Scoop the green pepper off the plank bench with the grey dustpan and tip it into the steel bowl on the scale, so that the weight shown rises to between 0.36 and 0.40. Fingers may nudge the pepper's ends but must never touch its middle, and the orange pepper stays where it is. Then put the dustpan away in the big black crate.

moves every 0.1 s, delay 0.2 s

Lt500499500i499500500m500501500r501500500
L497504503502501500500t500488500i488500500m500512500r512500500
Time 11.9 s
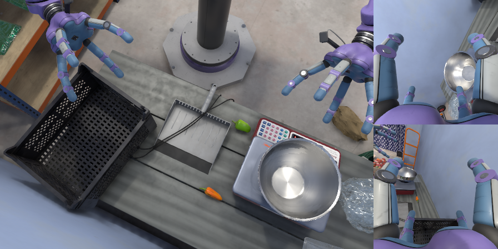C574 R444689344563507423427540444196t500390679i609500679m500609679r391500679 L591696318448529420428535560195t500610679i610500679m500390679r390500679

L493510507504502499500i488500500m500512500r512500500
L486518514508504498500t500490500i489500500m500511500r511500500
L480525520512506497500t500494500i489500500m500511500r511500500
L476530524515507497500t500495500i489500500m500511500r511500500
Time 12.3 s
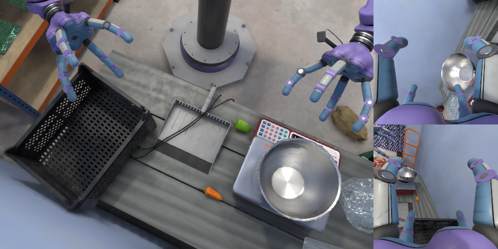C574 R444689344563507423427540444196t500390679i609500679m500609679r391500679 L589699320446533422430533563177t500598679i598500679m500402679r402500679

L474533526516507496500t500495500i489500500m500511500r511500500
L473534526517508496500t500493500i489500500m500511500r511500500
L473534526517508496500t500492500i489500500m500511500r511500500
L474534526517508496500t500492500i489500500m500511500r511500500
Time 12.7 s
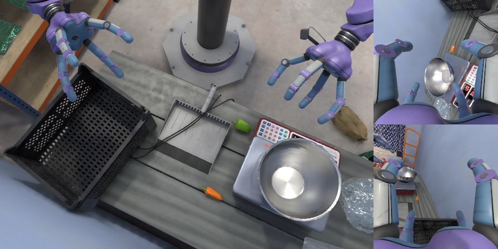C574 R444689344563507423427540444196t500390679i609500679m500609679r391500679 L578713331442551436438523575156t500591679i585500679m500415679r415500679

L474535526517508496500t500491500i489500500m500511500r511500500
L473534525517508497500t500491500i488500500m500512500r512500500
L472534526517508497500t500491500i488500500m500512500r512500500
L473534526517508496500t500491500i488500500m500512500r512500500
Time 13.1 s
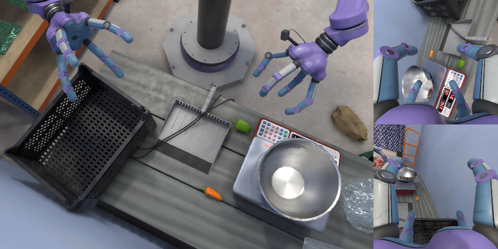C574 R444689344563507423427540444196t500390679i609500679m500609679r391500679 L567729343440567457447507585131t500580679i571500679m500429679r429500679

L473535526517508496500t500489500i488500500m500512500r512500500
L472535525516508496500t500488500i488500500m500512500r512500500
L472535525516508496500t500488500i487500500m500513500r513500500
L473535524516508497500t500488500i487500500m500513500r513500500
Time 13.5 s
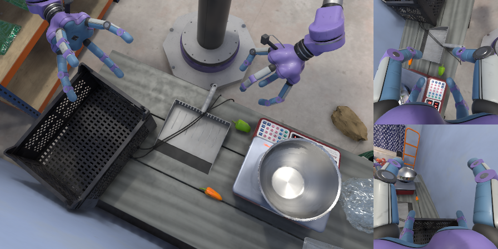C574 R444689344563507423427540444196t500390679i609500679m500609679r391500679 L555744356440578481457489589103t500567679i556500679m500444679r444500679

L475535521515507497500t500487500i494500500m500506500r506500500
L479535515513506498500t500487500i495500500m500505500r505500500
L484535507509504499500t500497499i494500498m500506498r506500498
L488535500506503500500t500490496i482500493m500518493r518500493
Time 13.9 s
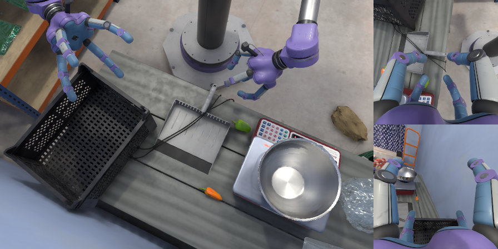C574 R444689344563507423427540444196t500390679i609500679m500609679r391500679 L544760366443582505466471589074t500550679i544500679m500456679r456500679

L490535497504502500500t500494498i494500498m500506498r506500498
L491534495503502501500t500488497i489500496m500511496r511500496
L492533495503501501500t500501502i510500504m500490504r490500504
L494527495502501500500
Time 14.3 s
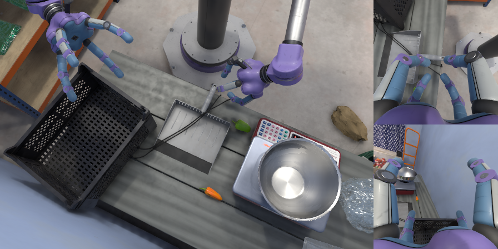C574 R444689344563507423427540444196t500390679i609500679m500609679r391500679 L539775367443581515470462588053t500540677i532500675m500468675r468500675

L496520496501500500500
L498512498500500500500
hold
hold
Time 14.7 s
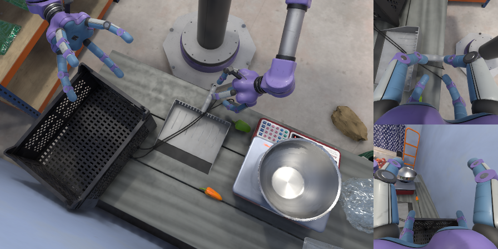C574 R444689344563507423427540444196t500390679i609500679m500609679r391500679 L537786365442579519472459587063t500541678i541500679m500459679r459500679

L500500500
Li499500500m500501500r501500500
L498502502501500499500t500498500i495500499m500505499r505500499
L495505506502501499500t500489496i483500494m500517494r517500494
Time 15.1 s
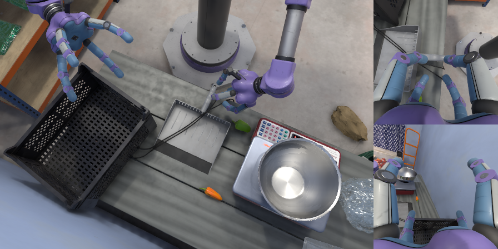C574 R444689344563507423427540444196t500390679i609500679m500609679r391500679 L537786365442579519472459587063t500542679i541500679m500459679r459500679

L492509510502502498500t500496499i494500498m500506498r506500498
L491512514503502497500t500489496i485500494m500515494r515500494
L490513513503502497500t500504502i508500503m500492503r492500503
L490513509503502498500t500505503i509500504m500491504r491500504
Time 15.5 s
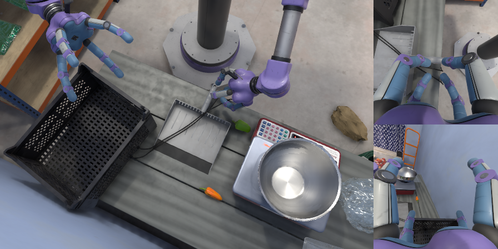C574 R444689344563507423427540444196t500390679i609500679m500609679r391500679 L534789369444580522473457586046t500535677i531500675m500469675r469500675

L489511504
L490511499501501499500
L492509495
L493506492
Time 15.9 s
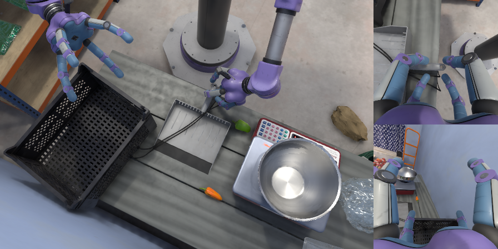C574 R444689344563507423427540444196t500390679i609500679m500609679r391500679 L530794372447580526473455585056t500538679i537500679m500463679r463500679

L494504492
L495502493
L497501495
hold
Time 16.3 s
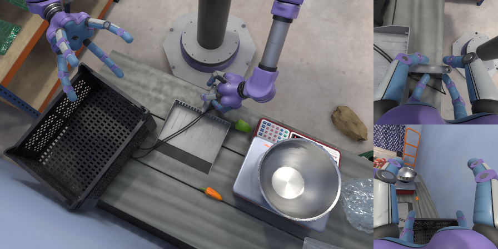C574 R444689344563507423427540444196t500390679i609500679m500609679r391500679 L527797369447581526474455585056t500538679i538500679m500462679r462500679

hold
hold
hold
hold
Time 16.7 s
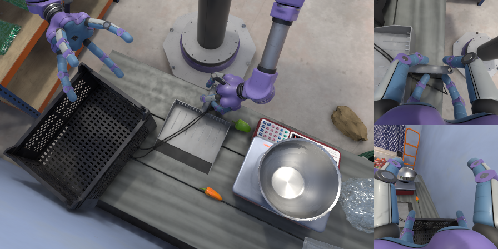C574 R444689344563507423427540444196t500390679i609500679m500609679r391500679 L526797368447581526474455585056t500538679i538500679m500462679r462500679

hold
hold
hold
hold
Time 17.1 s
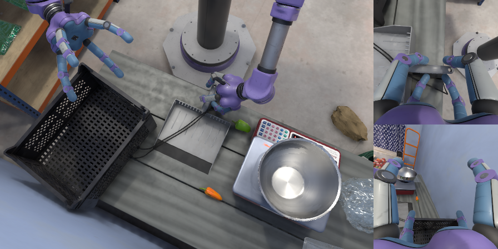C574 R444689344563507423427540444196t500390679i609500679m500609679r391500679 L526797368447581526474455585056t500538679i538500679m500462679r462500679

hold
hold
hold
Lt500496500i496500500m500504500r504500500
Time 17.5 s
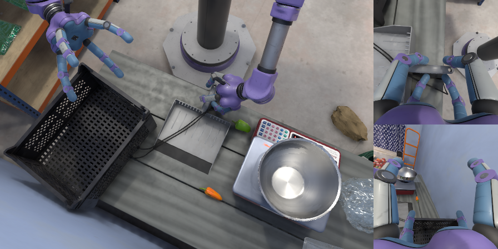C574 R444689344563507423427540444196t500390679i609500679m500609679r391500679 L526797368447581526474455585056t500538679i538500679m500462679r462500679

L499500500t500494500i495500500m500505500r505500500
Lt500494500i495500500m500505500r505500500
Lt500494500i495500500m500505500r501500500
Lt500497500i499500500m500505500
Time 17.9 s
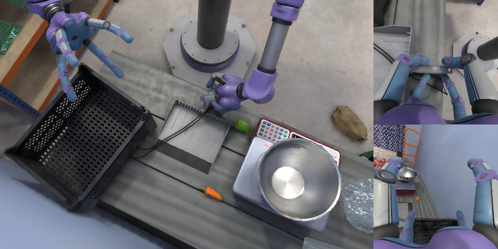C574 R444689344563507423427540444196t500390679i609500679m500609679r391500679 L526797368447581526474455585048t500534679i534500679m500466679r465500679

Lt500500499m500502500
Lt500489495i485500494m500514494r516500494
Lt500479489i471499485m500527485r530500485
Lt500472485i463499478m501535478r537501478
Lm503529482r530504482
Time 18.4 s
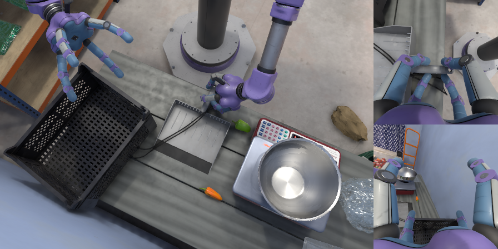C574 R444689344563507423427540444196t500390679i609500679m500609679r391500679 L526797368447581526473455585041t500531679i532501679m499470679r467499679

L501500501501500500500t500477487i479494488m505527483r525507485
Lt500478487i480492488m505528482r526508484
Lm505529482
hold
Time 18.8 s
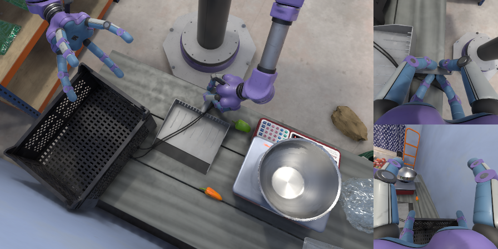C574 R444689344563507423427540444196t500390679i609500679m500609679r391500679 L526797368447581526473455585028t500525677i516508671m495477675r478492674

hold
hold
hold
hold
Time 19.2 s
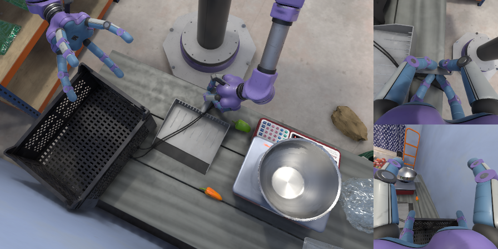C574 R444689344563507423427540444196t500390679i609500679m500609679r391500679 L526797368447581526473455585028t500525677i516508671m494478675r478491674

hold
hold
hold
hold
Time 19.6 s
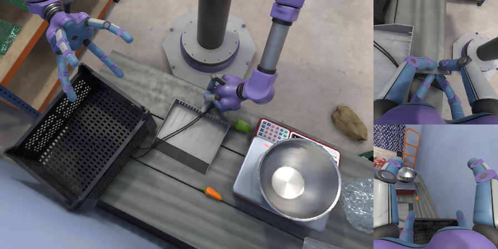C574 R444689344563507423427540444196t500390679i609500679m500609679r391500679 L526797368447581526473455585027t500525677i515508671m494478675r478491674

hold
hold
hold
hold
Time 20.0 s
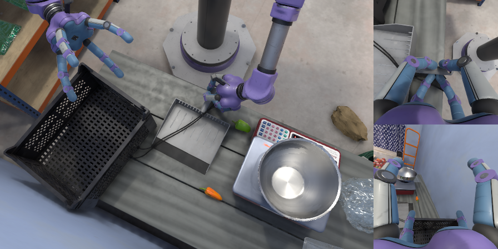C574 R444689344563507423427540444196t500390679i609500679m500609679r391500679 L526797368447581526473455585027t500525677i515508671m494478675r478491674

hold
hold
hold
L503500499
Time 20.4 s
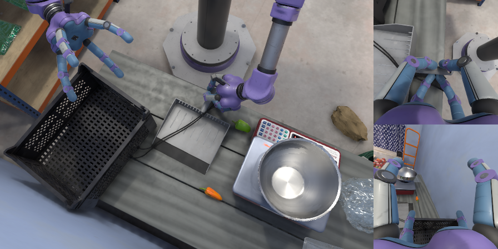C574 R444689344563507423427540444196t500390679i609500679m500609679r391500679 L526797368447581526473455585027t500525677i515508671m494478675r478491674

L507500498
L512500497
L514500499
L514500505
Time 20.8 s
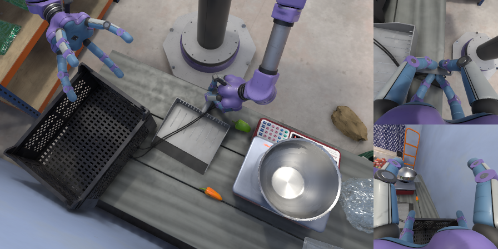C574 R444689344563507423427540444196t500390679i609500679m500609679r391500679 L528797368447581527473454585026t500524677i516509671m494478675r479490674

L514500513
L514500519
L514501520499499500500
L515501521
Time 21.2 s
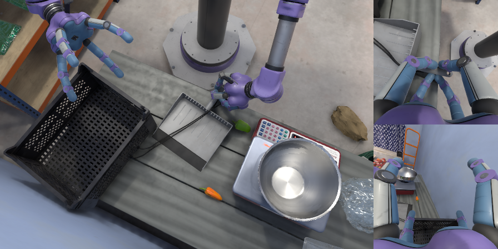C574 R444689344563507423427540444196t500390679i609500679m500609679r391500679 L534797371448581527473454585025t500523676i515509671m495478676r480488673

L517500520t500480488i480490487m505529481r524512485
L518500519
L516500519
L513501517
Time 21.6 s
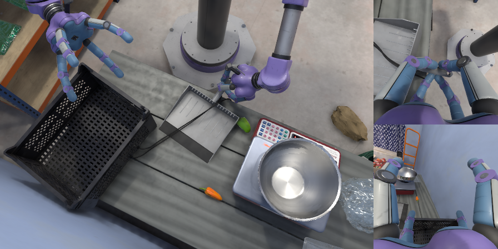C574 R444689344563507423427540444196t500390679i609500679m500609679r391500679 L541797379448581526472455585025t500523676i515509671m495478676r480488673

L510501512
L505500507
hold
hold
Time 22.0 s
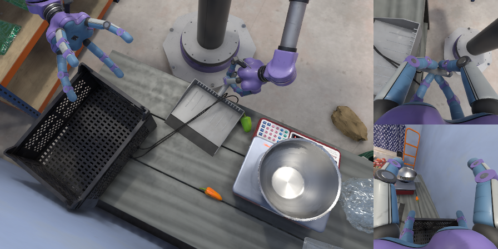C574 R444689344563507423427540444196t500390679i609500679m500609679r391500679 L547797385448581526472455585025t500523676i515509671m495478676r480488673

hold
hold
hold
hold
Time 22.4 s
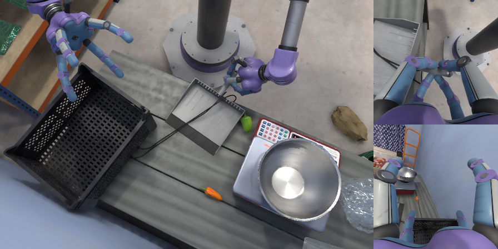C574 R444689344563507423427540444196t500390679i609500679m500609679r391500679 L547797385448581526472455585025t500523676i515509671m495478676r480488673

hold
hold
hold
hold
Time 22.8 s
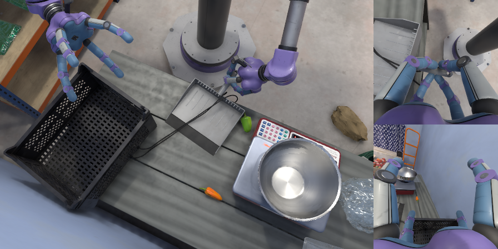C574 R444689344563507423427540444196t500390679i609500679m500609679r391500679 L547797385448581526472455585025t500523676i515509671m495478676r480488673

hold
hold
Li480489487m504529480r524513485
hold
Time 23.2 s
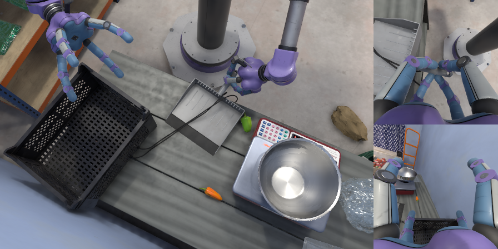C574 R444689344563507423427540444196t500390679i609500679m500609679r391500679 L547797385448581526472455585025t500523676i515509671m495478676r480488673

hold
hold
hold
hold
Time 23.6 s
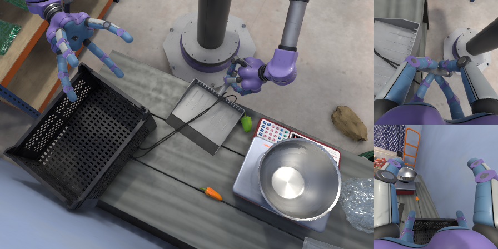C574 R444689344563507423427540444196t500390679i609500679m500609679r391500679 L547797385448581526472455585025t500523676i515509671m495478676r480488673

hold
hold
hold
hold
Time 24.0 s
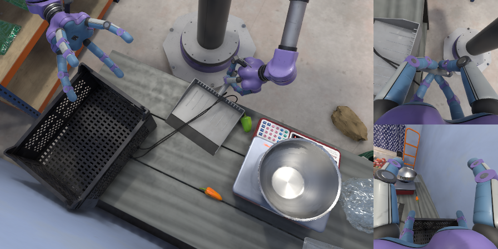C574 R444689344563507423427540444196t500390679i609500679m500609679r391500679 L547797385448581526472455585025t500523676i515509671m495478676r480488673

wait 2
Lt500482490i481493488m503527482r523509486
L500501499500502501500t500492496i491496496m502513493r510504495
L499501498501505501500t500501500i501500500m500499500r499500500
L499501497502507501500t500502499i503499500m500497500r497500500
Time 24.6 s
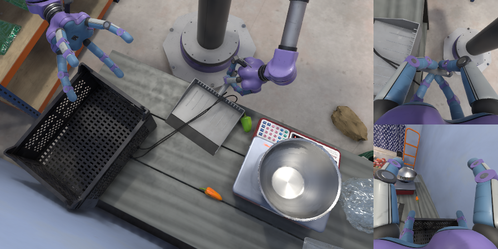C574 R444689344563507423427540444196t500390679i609500679m500609679r391500679 L547797385448581526473455585025t500523676i515510671m495478676r480488673

L498501496502510502500t500504499i506499500m500495500r495500500
L497501495502511502500t500511500i517496504m503485502r485504503
L498501495502510501500t500514502i523495507m505483503r483508505
L499501497502508501500t500512502i521492506m505486502r488509504
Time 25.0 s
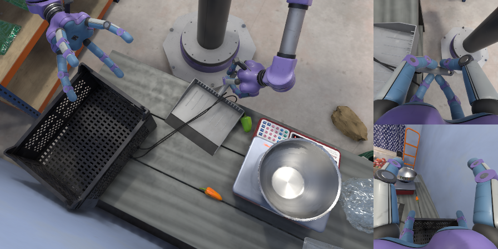C574 R444689344563507423427540444196t500390679i609500679m500609679r391500679 L546797384449579535484452586035t500528676i519510671m494474676r476488673

L500500499501505500500t500504502i510494504m503495502r494507503
Li502496502m501500501
Lr498502501
Lt500499500i499499500
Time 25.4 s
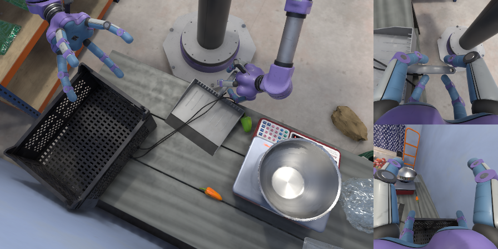C574 R444689344563507423427540444196t500390679i609500679m500609679r391500679 L546798383452578541493450586062t500541679i540501678m500459679r462498678

Lr499501500
hold
hold
hold
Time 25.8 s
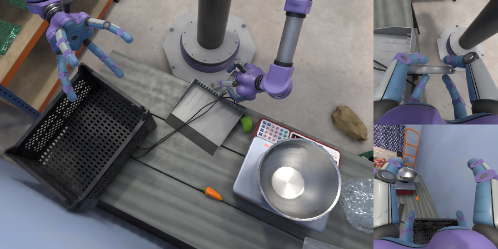C574 R444689344563507423427540444196t500390679i609500679m500609679r391500679 L546798383452578541493450586060t500540679i539500679m500461679r460500679

L499500499t500494500i496500500m500505500r504500500
L498500499
Lt500494500i496500500m500506500r505500500
Lt500494500i495500500m500506500r501500500
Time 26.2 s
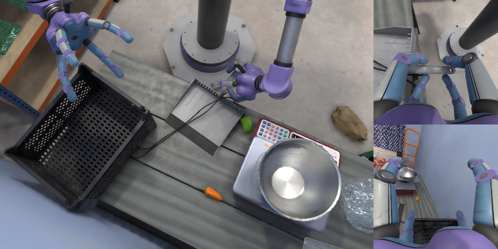C574 R444689344563507423427540444196t500390679i609500679m500609679r391500679 L546798383452578541493450586057t500538679i538500679m500462679r461500679

Lt500495500m500506500r499500500
Lt500500499i495500500m500501499
Lt500493497i492500497m501510496r509500497
Lt500483492i478500489m501524488r524500490
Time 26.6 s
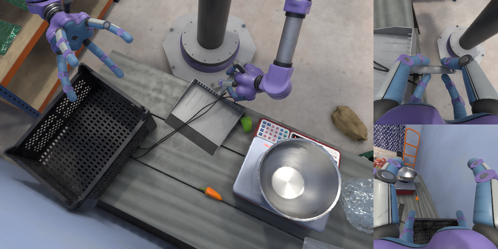C574 R444689344563507423427540444196t500390679i609500679m500609679r391500679 L545798383452578541493450586045t500531680i534500679m499467680r463500679

Lt500475487i467499481m501536480r535501482
Lt500474486i467498480m503536479r533502481
Lt500478488i478495487m505526484r525505486
Lt500481489m506527483r525507485
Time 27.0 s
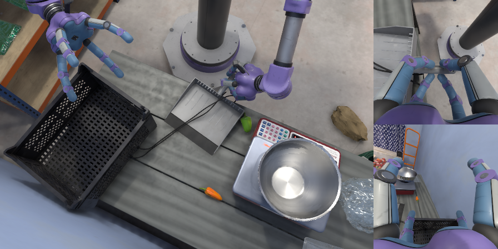C574 R444689344563507423427540444196t500390679i609500679m500609679r391500679 L545797383453578541492450586030t500527677i521505673m495477675r475495675

Li481493487m506528482r526507483
L500500500
hold
hold
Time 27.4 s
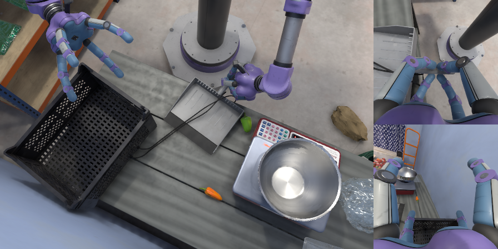C574 R444689344563507423427540444196t500390679i609500679m500609679r391500679 L545797383453578541493450586020t500518673i517507672m494478675r476493675

hold
hold
hold
hold
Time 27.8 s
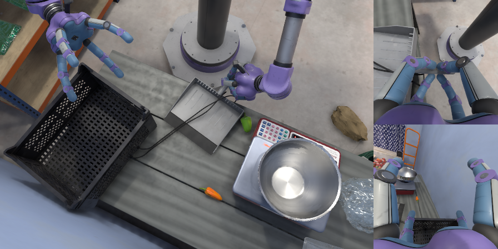C574 R444689344563507423427540444196t500390679i609500679m500609679r391500679 L545797383453578541493450586020t500518673i517507672m494478675r476493675

hold
hold
hold
L501499503498500502500
L503496508497500503500
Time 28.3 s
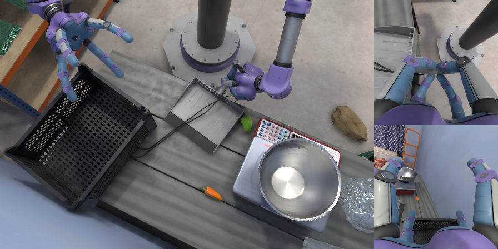C574 R444689344563507423427540444196t500390679i609500679m500609679r391500679 L545797383453578541493450586020t500518673i517507672m494478675r476493675

L505493514495500504500
L506491517493500505500
L509491521492499506500t500488493i482495487m510529481r526508484
L512492524492498506500
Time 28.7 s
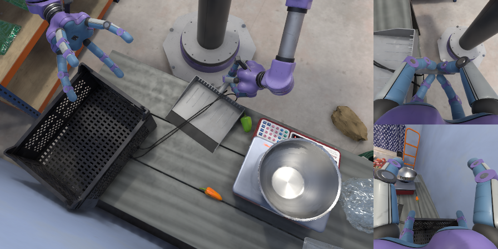C574 R444689344563507423427540444196t500390679i609500679m500609679r391500679 L546796386450578539494453588020t500517672i516506672m492477676r476492675

L516493526493496506500
L520495527494495505500
L521496528494494505500
L520497528494493505500
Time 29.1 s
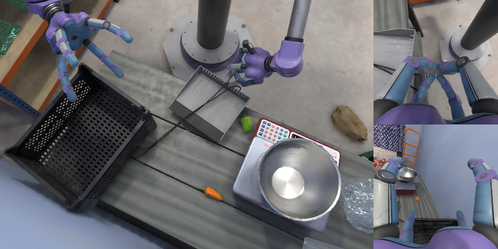C574 R444689344563507423427540444196t500390679i609500679m500609679r391500679 L551792396444578529494462592020t500517672i516506672m492477676r476492675

L518498525495492504500
L516500520496491503500t500487493i480494487m508530481r527508484
L511501514497490503500
L508502510498488502500
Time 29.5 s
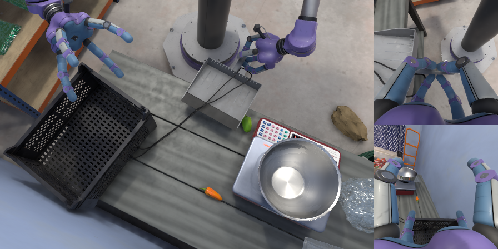C574 R444689344563507423427540444196t500390679i609500679m500609679r391500679 L559791406439577519488467594020t500517672i516506672m492477676r476492675

L505502507499487501500
L505503508499487501500
L504503507499487501500
L504502507499487500500
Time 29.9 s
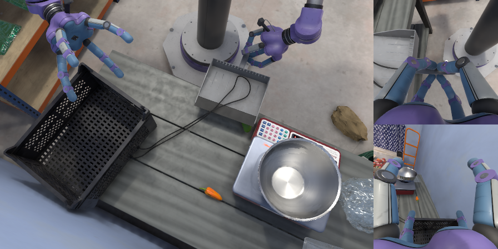C574 R444689344563507423427540444196t500390679i609500679m500609679r391500679 L564792411435576505471469590020t500517673i515506673m491477676r476492675

L504502506498487500500
L504502507498488500500
L503501505498490500500
L502501503499493500500
